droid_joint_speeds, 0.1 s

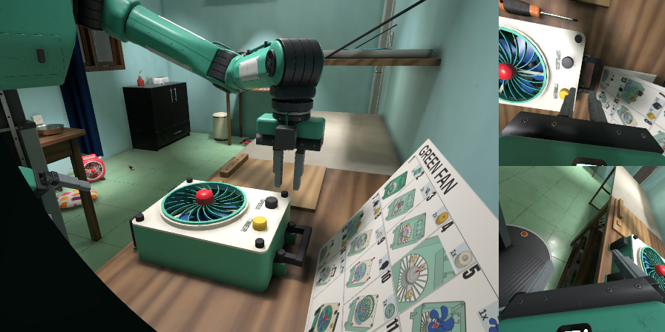R joints -21 6 -17 126 -126 91 -121, 268 -3 863, -13 81 -57, 60 52 61, 110. L joints 58 30 -59 77 60 -98 143, 680 225 933, -1 1 -100, 97 26 -1, 24. Torso joints 729. Base. Camera 894 -204 1153, -53 76 -37, 82 57 -1

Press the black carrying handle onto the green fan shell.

[0.00, 0.00, 0.00, 0.00, 0.00, 0.00, 0.00, 0.00, -0.04, 0.09, 0.04, 0.30, 0.04, -0.12, 0.17, 0.42, 0.000, 0.000, 0.000, 0.00]
